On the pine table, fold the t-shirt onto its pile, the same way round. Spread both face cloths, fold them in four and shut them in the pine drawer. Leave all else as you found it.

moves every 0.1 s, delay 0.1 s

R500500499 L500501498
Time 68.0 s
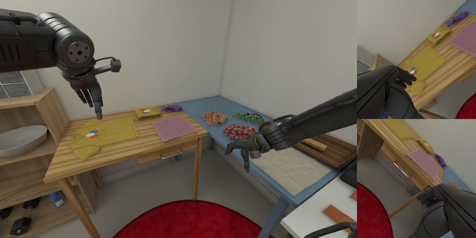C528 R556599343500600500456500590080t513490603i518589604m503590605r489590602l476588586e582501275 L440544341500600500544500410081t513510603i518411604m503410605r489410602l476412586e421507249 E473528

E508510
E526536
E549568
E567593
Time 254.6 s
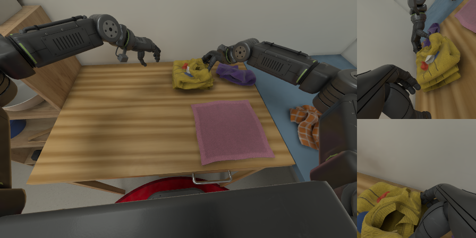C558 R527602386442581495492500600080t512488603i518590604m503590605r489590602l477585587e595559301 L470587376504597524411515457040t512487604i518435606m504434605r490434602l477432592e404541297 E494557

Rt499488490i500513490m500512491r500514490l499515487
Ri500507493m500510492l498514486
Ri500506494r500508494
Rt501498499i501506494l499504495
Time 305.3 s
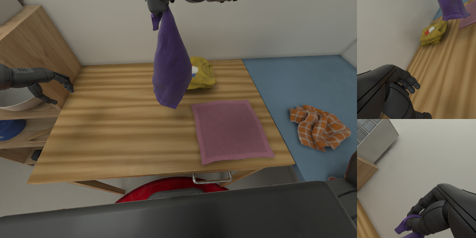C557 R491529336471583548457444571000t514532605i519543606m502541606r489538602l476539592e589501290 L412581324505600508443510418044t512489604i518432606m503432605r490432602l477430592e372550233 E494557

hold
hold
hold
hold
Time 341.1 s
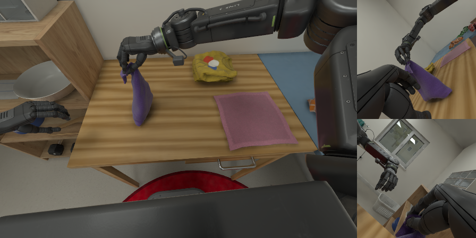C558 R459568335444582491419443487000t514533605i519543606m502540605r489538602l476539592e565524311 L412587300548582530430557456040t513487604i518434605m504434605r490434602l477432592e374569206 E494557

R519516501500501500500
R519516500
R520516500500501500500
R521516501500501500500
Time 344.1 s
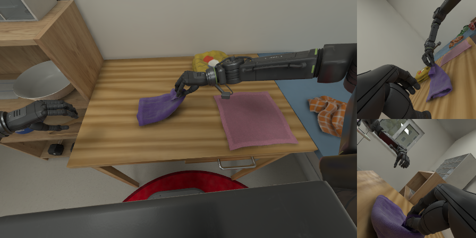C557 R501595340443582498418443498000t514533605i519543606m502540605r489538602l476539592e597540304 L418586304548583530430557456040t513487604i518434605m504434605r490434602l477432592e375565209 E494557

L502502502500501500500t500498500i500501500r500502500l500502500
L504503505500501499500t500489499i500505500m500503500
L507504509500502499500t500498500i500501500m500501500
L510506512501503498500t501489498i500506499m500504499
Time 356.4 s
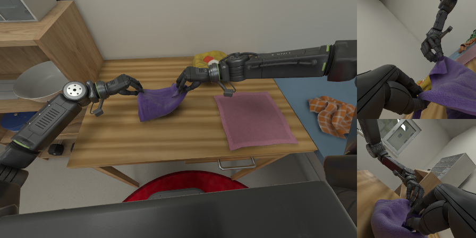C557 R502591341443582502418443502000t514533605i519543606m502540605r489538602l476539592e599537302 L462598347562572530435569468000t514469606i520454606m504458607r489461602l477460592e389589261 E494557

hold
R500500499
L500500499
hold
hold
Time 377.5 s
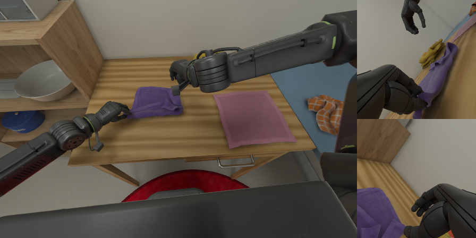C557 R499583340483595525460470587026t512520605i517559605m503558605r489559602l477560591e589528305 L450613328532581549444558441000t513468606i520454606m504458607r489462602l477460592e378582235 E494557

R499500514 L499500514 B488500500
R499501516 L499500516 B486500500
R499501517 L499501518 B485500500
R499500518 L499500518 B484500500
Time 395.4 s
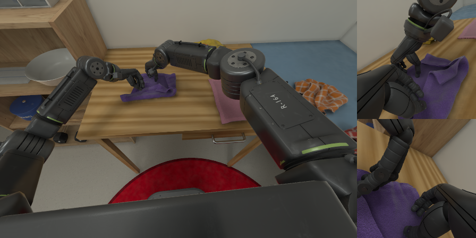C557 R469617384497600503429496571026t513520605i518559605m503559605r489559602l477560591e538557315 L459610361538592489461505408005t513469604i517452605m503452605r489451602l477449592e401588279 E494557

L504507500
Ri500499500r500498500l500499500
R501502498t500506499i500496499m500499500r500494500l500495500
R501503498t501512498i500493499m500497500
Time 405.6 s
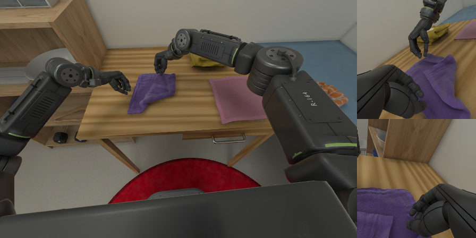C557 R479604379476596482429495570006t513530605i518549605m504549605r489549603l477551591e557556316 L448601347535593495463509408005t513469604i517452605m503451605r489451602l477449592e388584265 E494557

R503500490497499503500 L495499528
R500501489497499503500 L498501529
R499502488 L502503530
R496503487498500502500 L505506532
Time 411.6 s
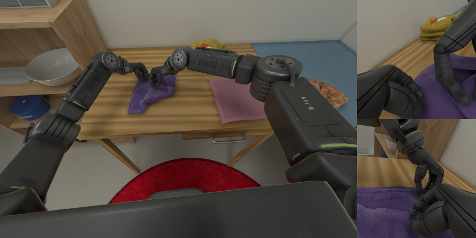C557 R473613367470592475429496570006t513530605i518549605m504549605r489549603l477551591e560561316 L460616381535594496463510407005t513470604i517452605m503451605r490451602l477449592e415586290 E494557

R509501491
R510502490
R510502490 Lm500499501
R510502489 Lm500500501r499494503
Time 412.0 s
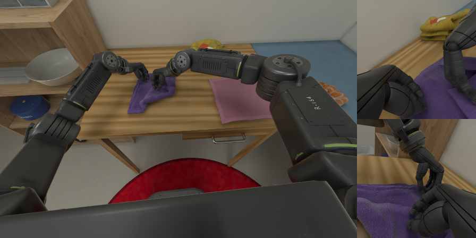C557 R476614364470592475429495570006t513530605i518549605m504549605r489549603l477551591e564560315 L460616381535594496463510407006t513469604i517452605m503450605r490451602l477449592e415586290 E494557

R510502490
R510502489
R510502490
R510502490r500500499
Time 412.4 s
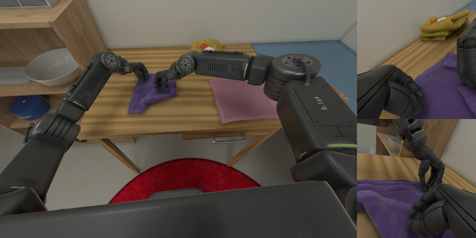C557 R479614361470592475429496570006t513530605i518549605m504549605r489549603l477551591e569559314 L460616381535594496463510407006t513469604i517452605m503451606r490451602l477449592e415586290 E494557

R511502490 Lm501500500
R510502489
R510502489 Lr499493502
R510502489
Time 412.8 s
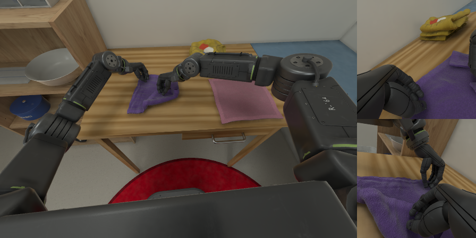C557 R482614357470592475429495570006t513530605i518549605m504549605r489549602l477551591e573558313 L460616381535594496463510407005t513469604i517452605m504451605r490451602l477449592e415586290 E494557

R510502490
R510502490r501499500 Lm499500500
R510502489
R510502489
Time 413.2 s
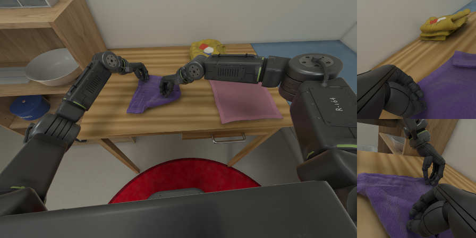C557 R485614354470592475429495570006t513530605i518549605m504549605r489550602l477551591e577557312 L460616381535594496463510407005t513469604i517452605m504451605r489451602l477449592e415586291 E494557

R510502489
R510502490
R510502490 Lr499495502
R510502489r499497500
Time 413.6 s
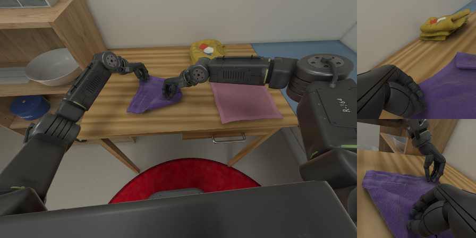C557 R488615351470592475429495570006t513530605i518549605m504549605r490551602l477551591e581557311 L460616381535594496463510407005t513469604i517452605m503452605r489450602l477449592e415586291 E494557

R510502489
R510502489
R510502489r500497499
R510503489
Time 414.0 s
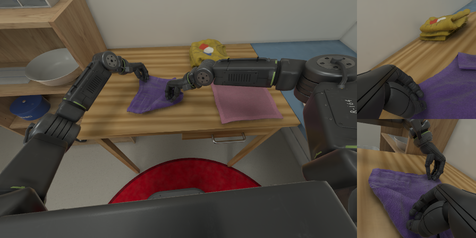C557 R491615348470592476429495570006t513530605i518549605m504549605r489550603l477551591e585556309 L460616381535594496463510407005t513469604i517452605m503452605r489450602l477449592e415586291 E494557

R510503489r501496498
R510502489
R510502489
R510502489 Lr499496502
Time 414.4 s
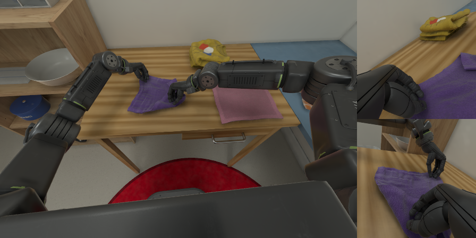C557 R495615344470592476429495570006t513530605i518549605m504549605r490549602l477551591e589556307 L460616381535594496463510407005t513469604i517452605m503452605r489450602l477449592e415586291 E494557

R510502489
R510502489
R510502489 Lm500499501
R509502489r499499500
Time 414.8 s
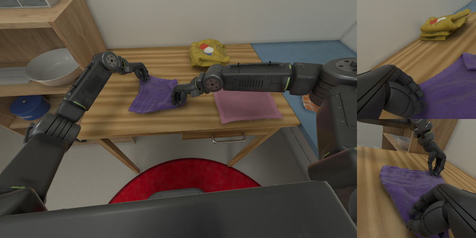C557 R498615341470592476429495570006t513530605i518549605m504549605r490548602l477551591e593555305 L460616381535594496463510407005t513469604i517452605m503452605r489451602l477449592e415586291 E494557

R509502489 Lm500498501
R509502489
R510502488m500499500r500499500
R510502488
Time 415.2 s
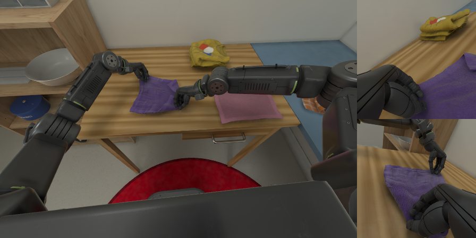C557 R501615338470592476429495570007t513530605i518549605m504549605r489549602l477551591e596555303 L460616381535594496463510408005t513469604i517452605m503452605r489450602l477449592e415586291 E494557

R510503488
R510503489m499498500 Lr500496502
R510502489r501497499
R510502489
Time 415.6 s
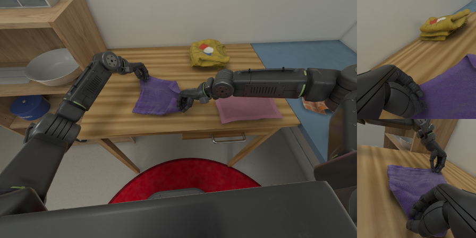C557 R504615334470592476429495570007t513530605i518549605m503549606r489550602l477551591e599555300 L460616381535594496463510408005t513469604i517452605m503452605r489450602l477449592e415586291 E494557

R510502488m500499499 Lm500498500r499497502
R509502489
R509501489m501501500r500499500
R508501489r500501500
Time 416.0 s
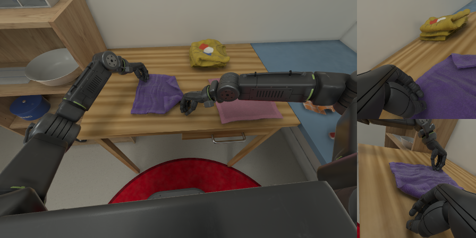C557 R507615331470592475429495570006t513530605i518549605m503547605r490547602l477551591e603555297 L460616381535594496463510408006t513469604i517452605m503450605r490451602l477449592e415586291 E494557

R508502489
R508502489r500502500 Lm500500501
R509501489 Lm500501500
R508501490 Lr499496501
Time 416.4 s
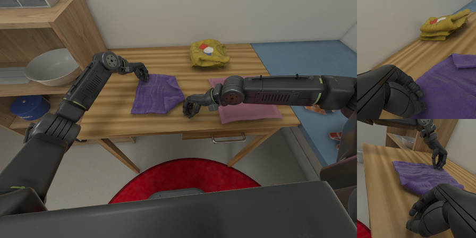C557 R510615327470592475429495570006t513530605i518549605m504548605r490548602l477551591e606555294 L460616381535594496463510408006t513469604i517452605m503450605r490451603l477449592e415586291 E494557

R507501491
R504502493
R503502494
Lm500501500
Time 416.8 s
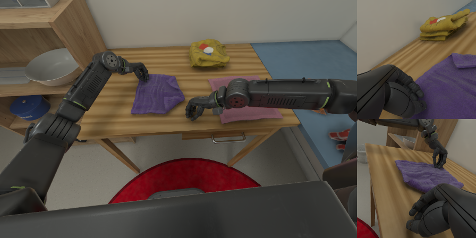C557 R513615324470592475429495570006t513530605i518549605m504548605r490549602l477551591e608555291 L460616381535594496463510408005t513469604i517452605m503451605r489451602l477449592e415586291 E494557

hold
L500505499
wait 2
R499496500501500500500
R498491501502500499500
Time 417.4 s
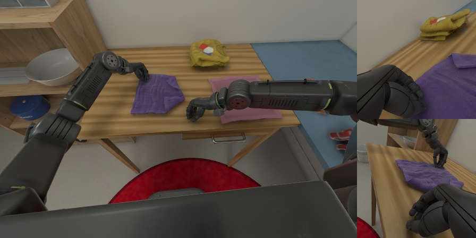C557 R513616324470592475429496570006t513530605i518549605m504548605r490549602l477551591e609555291 L460616381535594496463510408005t513469604i517452605m503452605r489451602l477449592e415586291 E494557

R497483503503500497500
R496478505504500496500
R493477509504500497500 Lr500496502
R491480512503500498500
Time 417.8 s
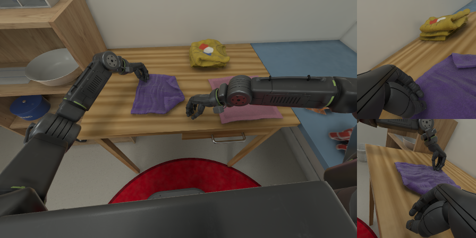C557 R512611325472593478429495570006t513530605i518549605m504548605r490549602l477551591e609554291 L460616381535594496463510408005t513469604i517452605m503452605r489451602l477449592e415586291 E494557

R486485517
R482489521 Lr499496503
R477492525
R473494527e472494525
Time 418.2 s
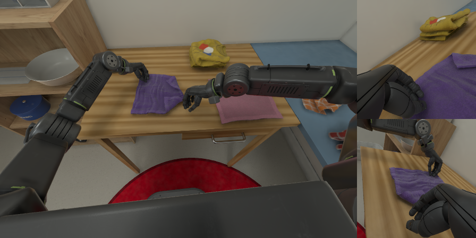C557 R510605329474594480429495570006t513530605i518549605m504548605r490549602l477551591e605551295 L460616381535594496463510407005t513469604i517452605m503452605r490451602l477449592e415586291 E494557

R470495529e468494525 Lr499495502
R468497530 Lm500499500
R468498529
R468499528
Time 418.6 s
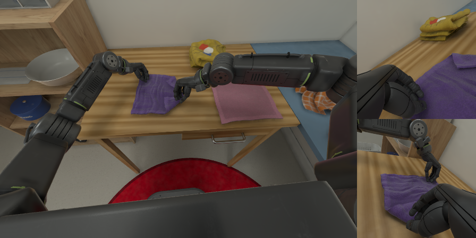C557 R500603339474594480429495570006t513530605i518549605m504548605r490549602l477551591e596550303 L460616381535594496463510408005t513469604i517452605m503452605r490452602l477449592e415586291 E494557

R468502526 Lr499494502
R468506525
R469513522 Lm500500501
R473520519
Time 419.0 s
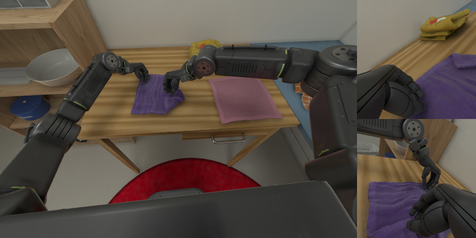C558 R489603352474594479428495569006t513530605i518549605m504548605r490549602l477551591e584551314 L460616385535594497464510407005t513469604i517452605m503451605r490451602l477449592e416586294 E494557

R481523512
R490524506e485508505
R496522502e492507502 Lr499494502
R500518501
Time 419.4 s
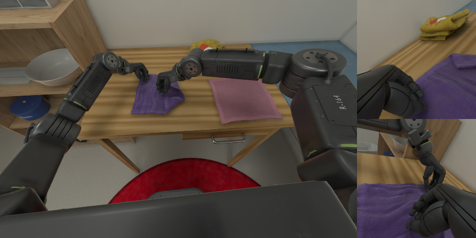C558 R482608357474594479428495569006t513530605i518549605m504548605r490549602l477551591e576555317 L460616385535594497464510407005t513469604i517452605m503451606r490451602l477449592e416586294 E494557

R500512500 L500504499
hold
L500505499m500500499r499494502
hold
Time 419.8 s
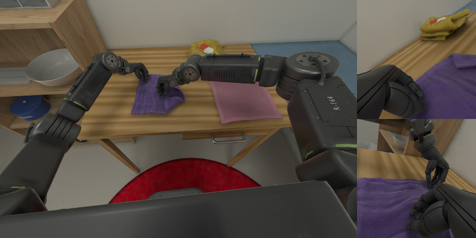C558 R482614357474594480428495569006t513530605i518549605m504548605r490549602l477551591e575557317 L460616385535594497464510407005t513469604i517452605m503451606r490451602l477449592e416586294 E494557

hold
R500501499
R500502499
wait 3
Lm500500501
Lr499493503
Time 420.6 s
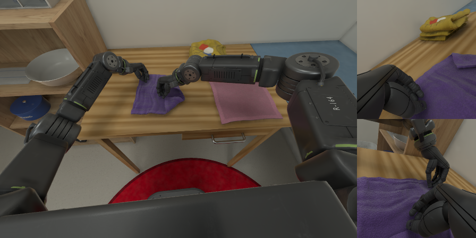C558 R482614357474594480428495569006t513530605i518549605m504548605r490549602l477551591e575557317 L460616385535594497464510407005t513469604i517452605m503451605r490451602l477449592e416586294 E494557

R500502499
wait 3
R501501498
R503502497
R505502496
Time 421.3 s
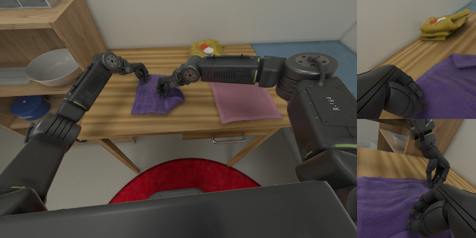C558 R482615357474594480428495569006t513530605i518549605m504548605r490549602l477551591e575557317 L460616385535594497464510407005t513469604i517452605m503451606r490451602l477449592e416586294 E494557

R506502494
R507502493 Lm500500499
R509502492
R510502492
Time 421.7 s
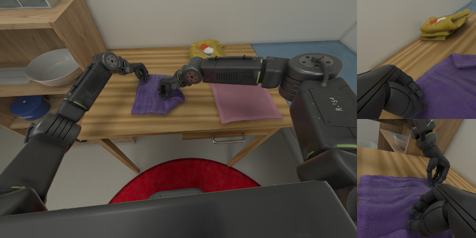C558 R483615355474594480428495570006t513530605i518549605m504548605r490549602l477551591e577557317 L460616385535594497464510407005t513469604i517452605m503451605r490451602l477449592e416586294 E494557

R510502491
R510502491
R509502491
R509502491 Lm500500501
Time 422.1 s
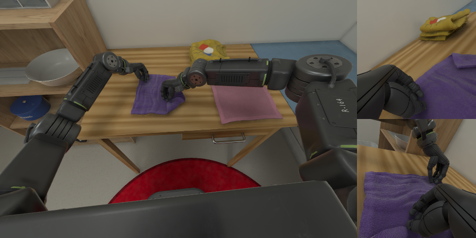C558 R487615353474594480428495570006t513530605i518549605m504548605r490549602l477551591e581557315 L460616385535594497464510407005t513469604i517452605m503451605r490451602l477449592e416586294 E494557

R509502492
R509502491 Lr498494503
R510502492
R509503491
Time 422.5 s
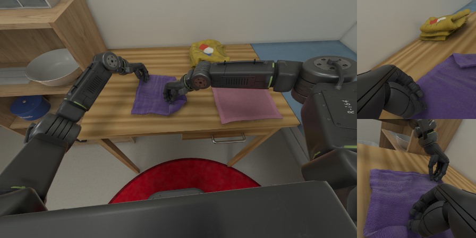C558 R490615350474594480428495570006t513530605i518549605m504548605r490549602l477551591e584557314 L460616385535594497464510407005t513469604i517452605m503451605r490451602l477449592e416586294 E494557

R510503491
R509503491500500499500t499500500 Lr499493502
R509502491
R509502491 L499505499
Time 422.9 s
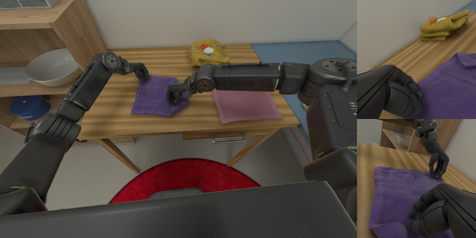C558 R493616348474594480428495570006t513530604i518549605m504549605r490550602l477551591e588557312 L460616385535594497464510407005t513469604i517452605m503452605r489451602l477449592e416586294 E494557

R510503491
R510503491r499499500
R510503491t500498500
R510503491r500498500
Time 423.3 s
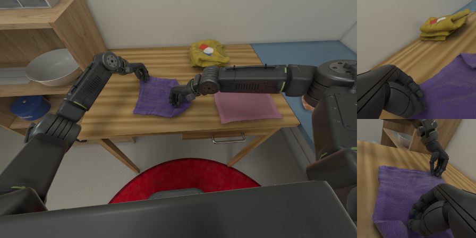C558 R496616345474595480428495570005t513531604i518549605m504549606r490551602l477551591e591557310 L460616385535594497464510407005t513469604i517452605m503452605r489451602l477449592e416586294 E494557

R510503491r500497500
R510503491r501495500
R510504491t499498501r501494499
R511504491r501492498
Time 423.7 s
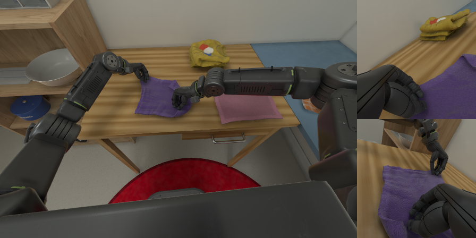C558 R499616342474595481428494569006t513530604i518549605m504549606r489554604l477551591e594557308 L460616385535594496464510407005t513469604i517452605m503452605r489451602l477449592e416586294 E494557

R511504490r501490497
R511504490t500499500r501489496 Lm499499500r499494502
R511504490r500490496
R511503491 Lm500498500
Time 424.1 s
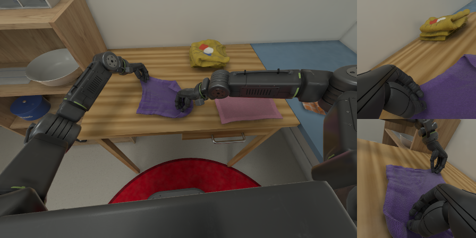C558 R502616340474595481428494569006t512530605i518549605m504549606r490551603l477551591e598557306 L460616385535594496464510407005t513469604i517452605m503452605r489451602l477449592e416586294 E494557

R510503491 L500504499
R510503491t500497501r500499499
R510503491r500501500
R510503491m500498499r500503501 L500505499
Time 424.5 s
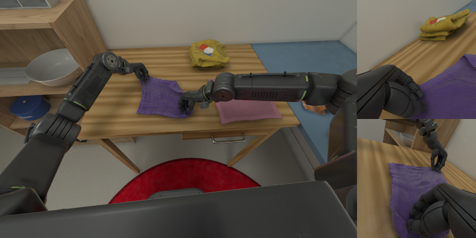C558 R506616337474595480428495570005t513531604i518549605m504550606r489543600l477551591e601557303 L460616385535594496464510407005t513469604i517452605m503451605r490451602l477449592e416586294 E494557

R510503491t499495501r500503501
R510503490m500497498r500503501
R510503490m500496498r500503501 Lr499495502
R511503491t499496501m500495498
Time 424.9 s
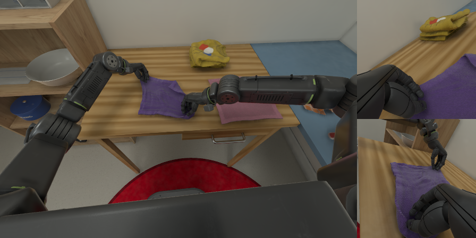C558 R509616335474595481428495569007t513530604i518549605m504551606r489547601l477551591e604557301 L460616385535594497464510407005t513469604i517452605m503451605r490450602l477449592e416586294 E494557

R511503491
R511504491
R510504491m500500501 Lm500500501
R511504491m500502501r501494499
